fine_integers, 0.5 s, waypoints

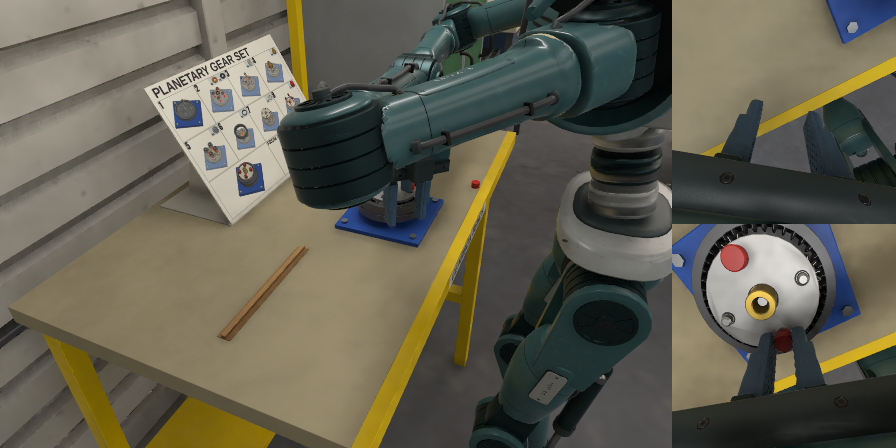R 322 5 85, 1 0 -100, -27 -96 0, 17. L 272 182 131, 2 2 -100, -69 -73 -3, 40. Base. Camera 58 828 563, 39 -74 -55, -90 -44 -4
32201,528,8507,-31122,4240,-104,1700,27189,18198,13079,-28933,11483,-199,4001,0,0,0

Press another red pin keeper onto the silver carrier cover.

32207,515,7372,-31113,4236,-97,810,27191,18193,13079,-28927,11482,-193,4001,-10,-2,0
